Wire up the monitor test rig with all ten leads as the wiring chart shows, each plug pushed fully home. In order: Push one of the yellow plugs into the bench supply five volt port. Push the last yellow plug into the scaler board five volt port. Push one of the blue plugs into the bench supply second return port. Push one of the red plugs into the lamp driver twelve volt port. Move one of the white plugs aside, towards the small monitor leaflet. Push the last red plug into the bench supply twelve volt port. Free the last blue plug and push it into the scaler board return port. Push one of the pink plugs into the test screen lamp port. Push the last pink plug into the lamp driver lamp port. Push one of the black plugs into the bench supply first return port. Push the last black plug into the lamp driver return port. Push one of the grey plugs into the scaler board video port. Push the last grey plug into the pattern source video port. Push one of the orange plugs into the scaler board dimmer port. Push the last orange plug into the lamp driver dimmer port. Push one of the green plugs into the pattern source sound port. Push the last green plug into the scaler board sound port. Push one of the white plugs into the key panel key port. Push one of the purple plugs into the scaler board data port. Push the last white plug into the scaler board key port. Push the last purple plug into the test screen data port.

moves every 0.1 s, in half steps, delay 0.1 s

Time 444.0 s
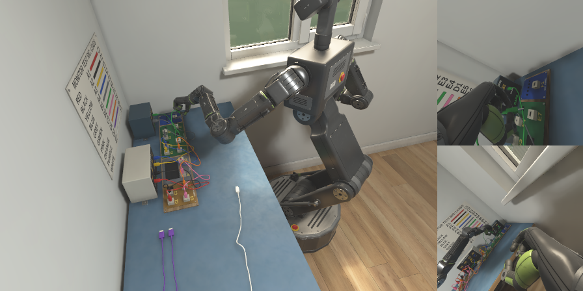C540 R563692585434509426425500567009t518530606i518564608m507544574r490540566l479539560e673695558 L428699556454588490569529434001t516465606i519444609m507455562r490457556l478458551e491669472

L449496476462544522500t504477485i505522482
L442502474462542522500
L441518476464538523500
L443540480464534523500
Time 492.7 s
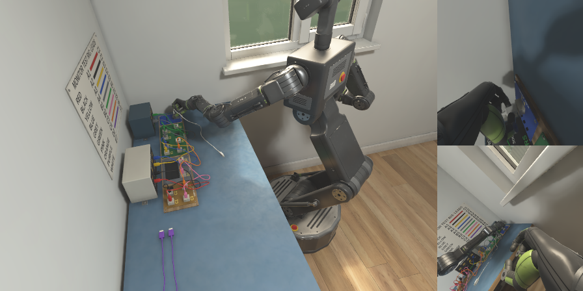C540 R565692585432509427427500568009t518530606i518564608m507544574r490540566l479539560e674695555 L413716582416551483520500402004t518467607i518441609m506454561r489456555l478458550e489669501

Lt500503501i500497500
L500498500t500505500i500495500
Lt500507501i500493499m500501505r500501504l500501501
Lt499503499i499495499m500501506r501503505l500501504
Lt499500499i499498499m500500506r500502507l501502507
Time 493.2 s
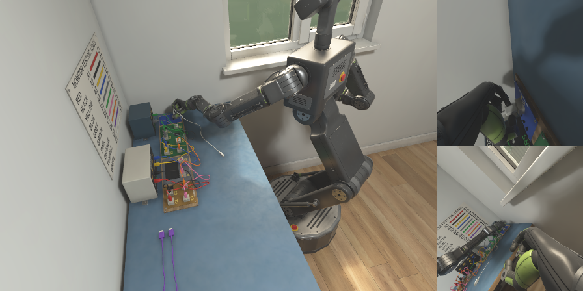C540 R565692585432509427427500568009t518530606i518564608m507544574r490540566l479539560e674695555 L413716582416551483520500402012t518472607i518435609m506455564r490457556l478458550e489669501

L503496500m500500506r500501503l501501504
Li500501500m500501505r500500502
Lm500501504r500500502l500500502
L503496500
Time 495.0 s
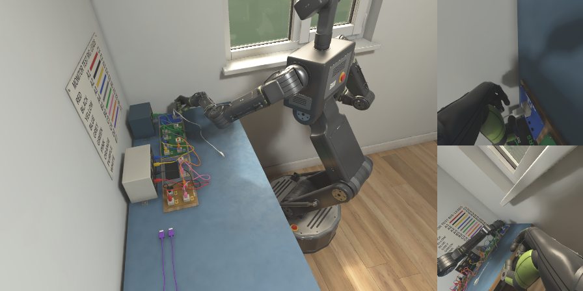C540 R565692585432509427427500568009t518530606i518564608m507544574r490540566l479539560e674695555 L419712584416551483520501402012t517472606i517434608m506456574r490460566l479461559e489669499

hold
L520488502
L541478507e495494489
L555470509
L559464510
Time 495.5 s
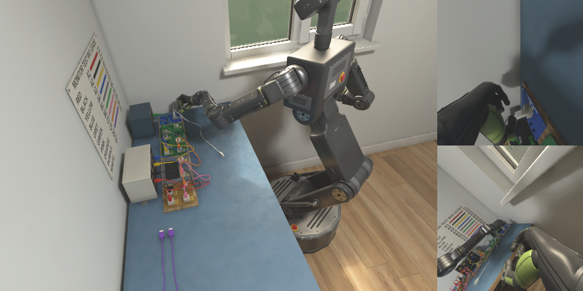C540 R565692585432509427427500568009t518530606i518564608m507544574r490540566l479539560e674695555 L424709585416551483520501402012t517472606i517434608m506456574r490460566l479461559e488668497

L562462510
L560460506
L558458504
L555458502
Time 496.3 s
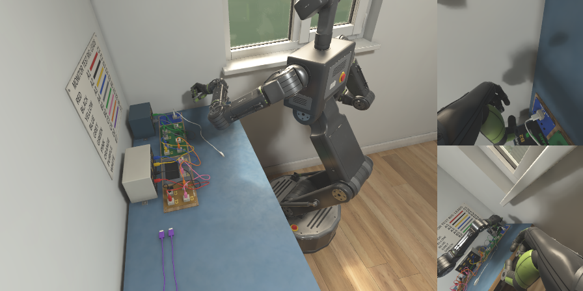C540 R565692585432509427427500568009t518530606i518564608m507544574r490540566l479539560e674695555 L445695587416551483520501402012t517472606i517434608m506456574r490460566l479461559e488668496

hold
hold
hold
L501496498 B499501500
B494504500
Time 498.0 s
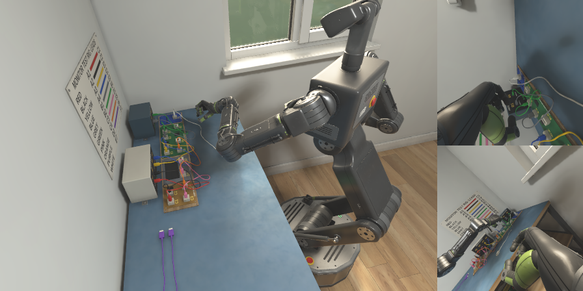C540 R575692532432509427427499568009t518530606i518564608m507544574r490540566l479539560e683695503 L456693533416551483521501402012t517472606i517434608m506456574r490460566l479461559e498668443

hold
hold
hold
hold
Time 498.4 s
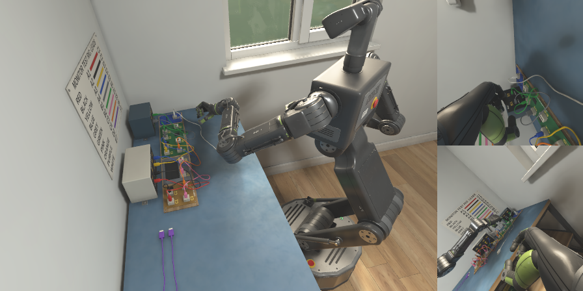C540 R575692531432509427427500568009t518530606i518564608m507544574r490540566l479539560e684695501 L456694532416551483520500402012t517472606i517434608m506456574r490460566l479461559e498668441

hold
hold
hold
hold
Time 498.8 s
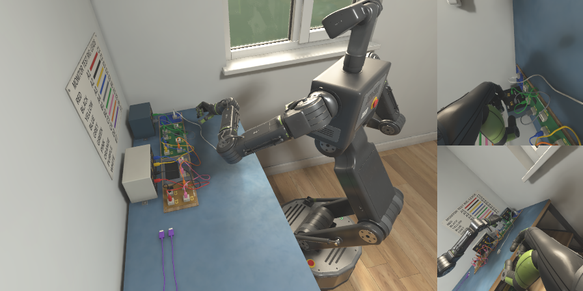C540 R575692530432509427427500568009t518530606i518564608m507544574r490540566l479539560e684695501 L456694532416551483521501402012t517472606i517434608m506456574r490460566l479461559e498668441

L498500479513498495500t500502500i500498500
L494500454528496488500
L490500434541496480500
L488500428549494476500
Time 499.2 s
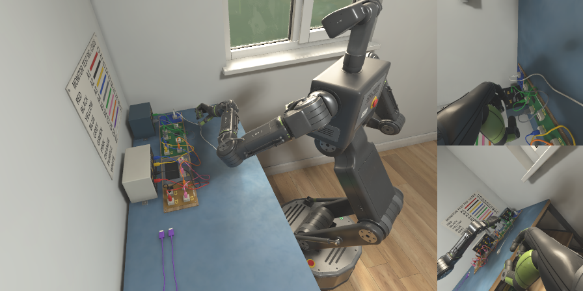C540 R575692531432509427427500568009t518530606i518564608m507544574r490540566l479539560e684695501 L456694527418556486522509403014t517474606i517432608m506456574r490460566l479461559e498668434

L486500426554488472500
L488500428556486469500
L486502426556484466500
L484504425554482465500e526480411
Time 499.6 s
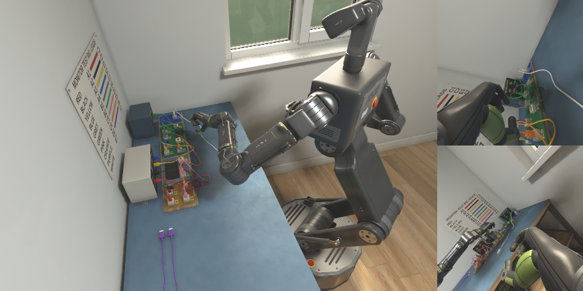C540 R575692530432509427427500568009t518530606i518564608m507544574r490540566l479539560e684695501 L453695513432573506534540415015t517474606i517432608m506456574r490460566l479461559e502668413

L484504422553480464500e526474418
L485504418551478463500e529470420
L483506410546474459500
L483506402542472458500
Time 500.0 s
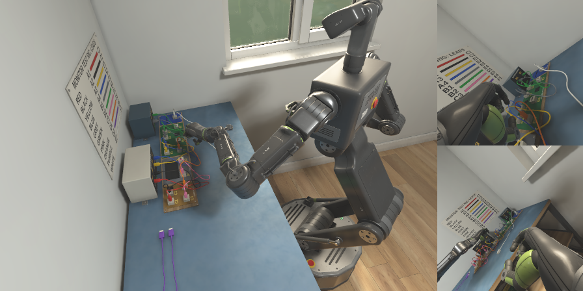C540 R575692530432509427427500568009t518530606i518564608m507544574r490540566l479539560e684695501 L450697496451582529558556441015t517474606i517432608m506456574r490460566l479461559e508663394

L481508398536470459500
L482508397531470463500
L486506416522476472500e507416463
L492504445513486482500e497428483
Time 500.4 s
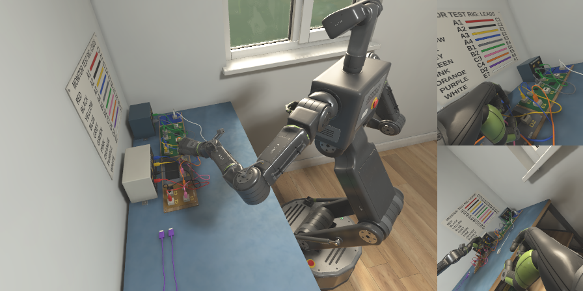C540 R575692530432509427427500568009t518530606i518564608m507544574r490540566l479539560e684695501 L447699472469584545585545474015t517474606i517432608m506456574r490460566l479461559e513645378

L494504464506490487500e495448494
L495504469504492488500e512490486
L494504467505492489500e527520480
L493502461505490489500e531522478
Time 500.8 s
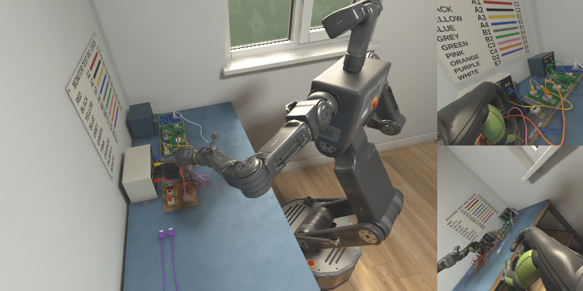C540 R575692530432509427427500568009t518530606i518564608m507544574r490540566l479539560e684695501 L445700465474584548590538481015t517474606i517432608m506456574r490460566l479461559e514640377

L494502457505490489500e529516479
L489504429507486483500e545520471
L482510397509480477500e558518463
L480510380509478477500e553504467
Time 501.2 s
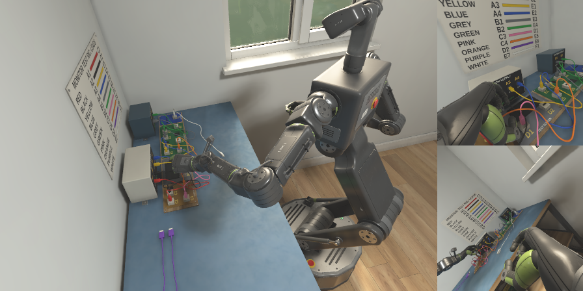C540 R575692530432509427427500568009t518530606i518564608m507544574r490540566l479539560e684695501 L444701454479584550595530491015t517474606i517432608m506456574r490460566l479461559e521644371

L481508378507480480500e544494472
L480508380504482483500e538492478
L480510380504484483500e532498483
L480508380503486485500e533518489
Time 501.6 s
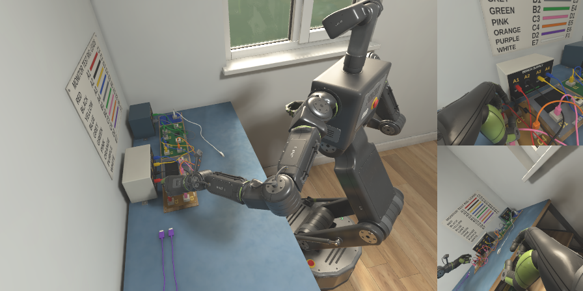C540 R575692530432509427427500568009t518530606i518564608m507544574r490540566l479539560e684695501 L439703428484584551599515507015t517474606i517432608m506456574r490460566l479461559e532644365

L481508381501488488500e534548497
L482512384501490491500e526576511
L485520386501492491500e510564517
L485528394501494491500
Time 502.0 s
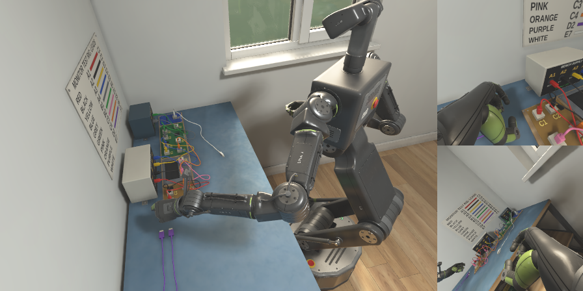C540 R575692530432509427427500568009t518530606i518564608m507544574r490540566l479539560e684695501 L435705401486584552598506517015t517474606i517432608m506456574r490460566l479461559e538653364

L485534401499496494500
L488538420498496496500
L492534443
L495520469498498499500
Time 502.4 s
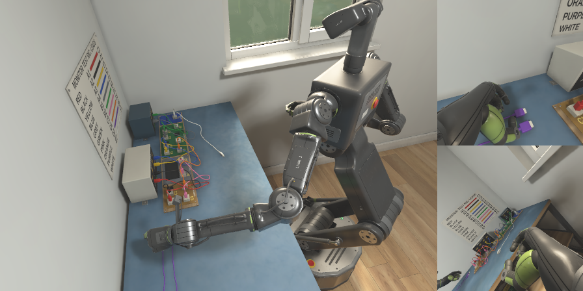C540 R575692530432509427427500568009t518530606i518564608m507544574r490540566l479539560e684695501 L432713380489584552598500520015t517474606i517432608m506456574r490460566l479461559e535660369

hold
hold
hold
hold
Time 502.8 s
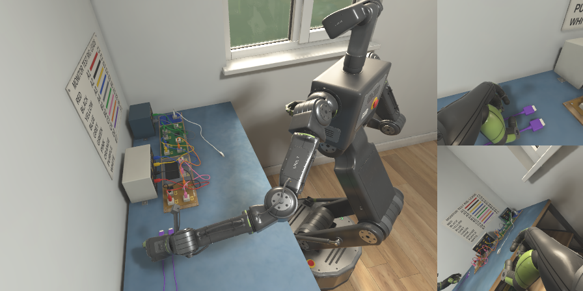C540 R575692530432509427427500568009t518530606i518564608m507544574r490540566l479539560e684695501 L431716375489585552598500521015t517474606i517432608m506456574r490460566l479461559e533661371

hold
L498498503
hold
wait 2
L514508518493500500500
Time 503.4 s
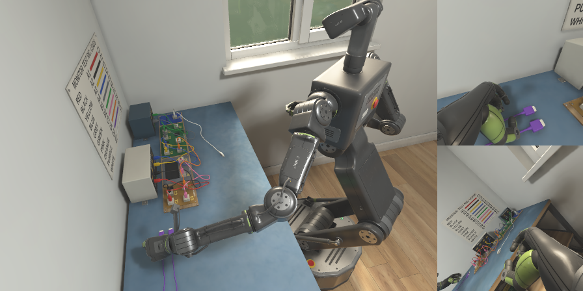C540 R575692530432509427427500568009t518530606i518564608m507544574r490540566l479539560e684695501 L431716376489585552598500521015t517474606i517432608m506456574r490460566l479461559e532661371

L530518531485502497500
L536532533482502494500
L526538529482502497500
L514532522488502499500e503492495
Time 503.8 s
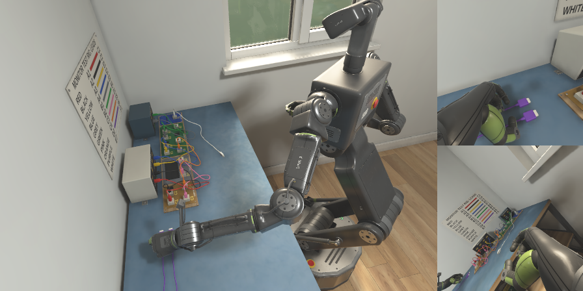C540 R575692530432509427427500568009t518530606i518564608m507544574r490540566l479539560e684695501 L436720380491589544598500520015t517474606i517432608m506456574r490460566l479461559e537660368

L503518517
L498508516
L496504519
L495498524
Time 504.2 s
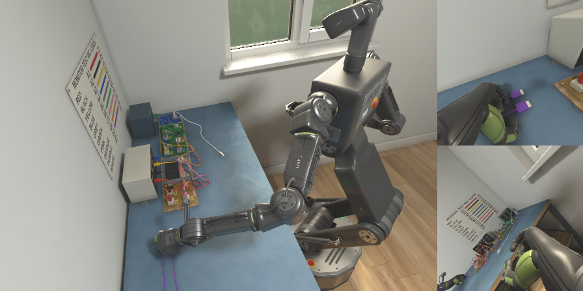C540 R575692530432509427427500568009t518530606i518564608m507544574r490540566l479539560e684695501 L437726384492591540598501519015t517474606i517432608m506456574r490460566l479461559e537659367

L495498524
L497498522
L497500518
hold
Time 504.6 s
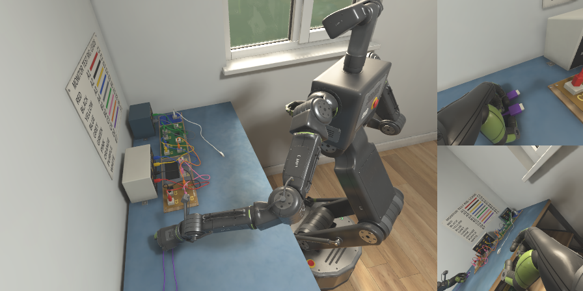C540 R575692530432509427427500568009t518530606i518564608m507544574r490540566l479539560e684695501 L436726387491591540598501519015t517474606i517432608m506456574r490460566l479461559e536658367

L499502504
hold
Li499500500
hold
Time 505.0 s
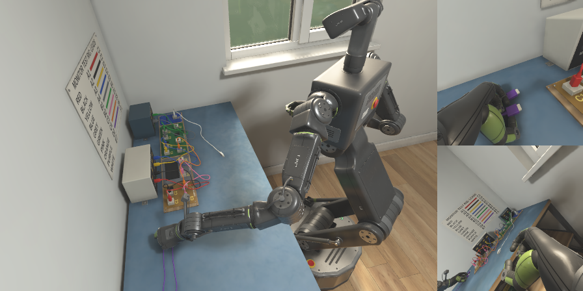C540 R575692530432509427427500568009t518530606i518564608m507544574r490540566l479539560e684695501 L436726388491591540598501520015t517474606i517432608m506456574r490460566l479461559e536658368

hold
Lt500495500i500505500
Li501505500
Li500505500
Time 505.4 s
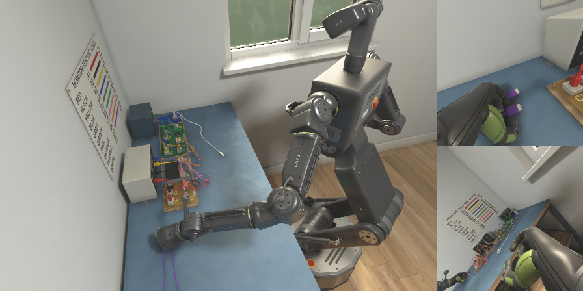C540 R575692530432509427427500568009t518530606i518564608m507544574r490540566l479539560e684695501 L436726388491591540598501519012t517472606i517434608m506456574r490460566l479461559e536658368

Lt500498500i500505500
Li500505500
Lt500501500i500503499
Lt500498499i501505498r500500499
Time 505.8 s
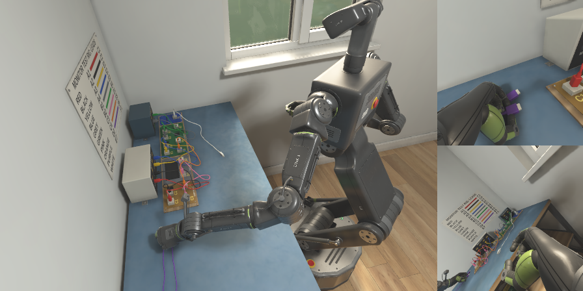C540 R575692530432509427427500568009t518530606i518564608m507544574r490540566l479539560e684695501 L436726388491591540598501519008t517470606i518437609m506456574r490460566l479461559e536658368

Lt501493497i502509496m500500497r500500497l500500498
Lt501489495i502512494
Lm500500497r500500497l501500497
Lm500500497r500500497
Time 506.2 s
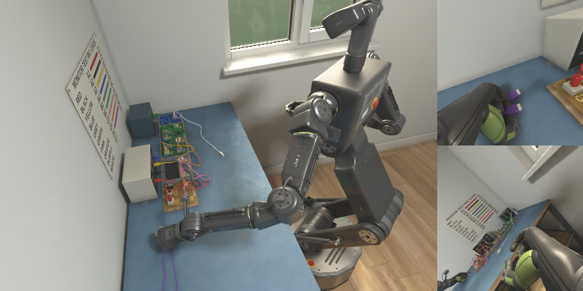C540 R575692530432509427427500568009t518530606i518564608m507544574r490540566l479539560e684695501 L436726388491591540598501519007t518469606i518438608m506456571r490460563l479461557e536658368

Lt501489495i502512494m500500497r500500497l501499498
Lm500500497r500500497l500500498
hold
Lt501489495m500500497r500499497l500500498
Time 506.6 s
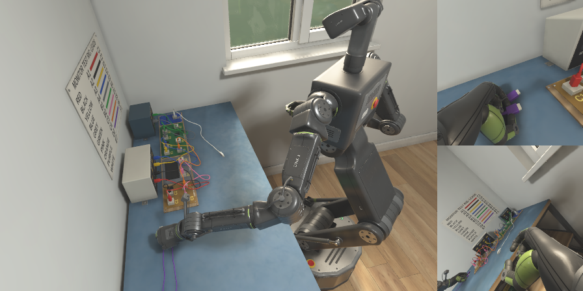C540 R575692530432509427427500568009t518530606i518564608m507544574r490540566l479539560e684695501 L436726388491591540598501519007t518469606i518438608m506456567r490460560l479461554e536658368

L500488503t501486493i503515492m500500497l500499498
L500466503i503516492m500500497r500499498l500499498
L512444504t501485493i503516491m500499498r500499498e522484483
L540432502501500498500l500499499e553506481
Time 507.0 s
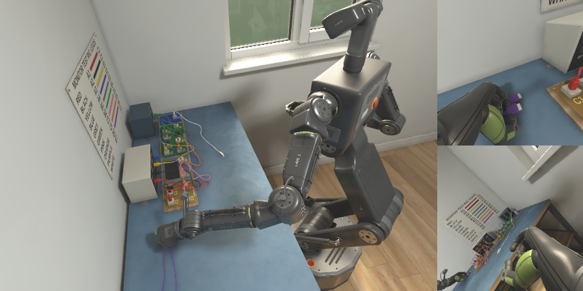C540 R575692530432509427427500568009t518530606i518564608m507544574r490540566l479539560e684695501 L437722388492591540598501519006t518469606i518438609m506456564r490459557l478460552e536657367

L569436500e584534486
L588448496500500500500r499498499l500499499e600554497
L599460495e605564511
L604466495e603568524
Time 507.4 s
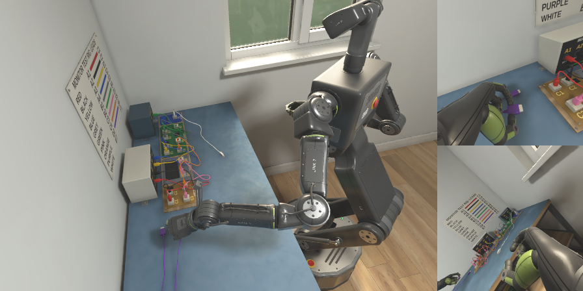C540 R575692530432509427427500568009t518530606i518564608m507544574r490540566l479539560e684695501 L452710387491591540598501520006t517469607i524439609m506455563r490457556l478458551e553662364

L604470498e598558531
L606472499e592548536
L605472501e592532533
L603472500e585528539
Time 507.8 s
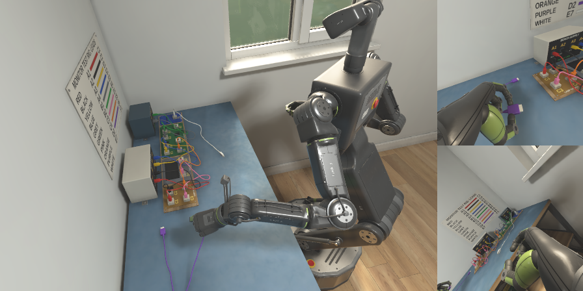C540 R575692530432509427427500568009t518530606i518564608m507544574r490540566l479539560e684695501 L475703386491591539598501520006t517469607i524439609m506455563r490457556l478458551e574675370

L596474499e579518537
L583476500e564518538
L559484503e539520535
L527492504e515514520
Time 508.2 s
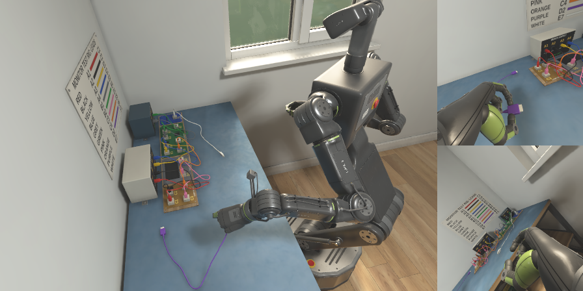C540 R575692530432509427427500568009t518530606i518564608m507544574r490540566l479539560e684695501 L494698384491592539598501520006t517469607i524439609m506455563r490457556l478458551e591679377

L505498503
hold
hold
hold
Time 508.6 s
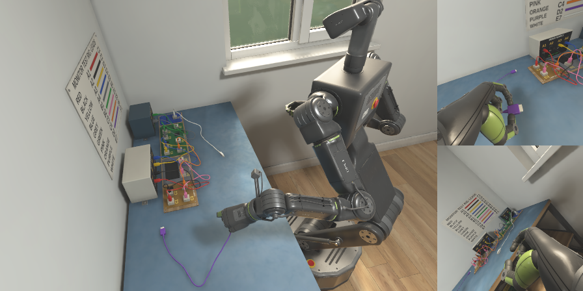C540 R575692530432509427427500568009t518530606i518564608m507544574r490540566l479539560e684695501 L496697385492591540598500520006t517469607i524439609m506455563r490457556l478458551e593681380

hold
Lt503485492m500500499 B499495500
B498484500
B496472499
B494461499
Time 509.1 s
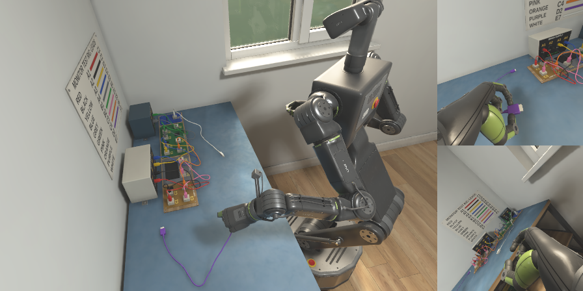C540 R578692532432509427427500568009t518530606i518564608m507544574r490540566l479539560e689695505 L498698387492591540598500519006t518469607i524439609m506455562r490457556l478458551e598681384

B492452499
B491444499
B491439499
B491436499
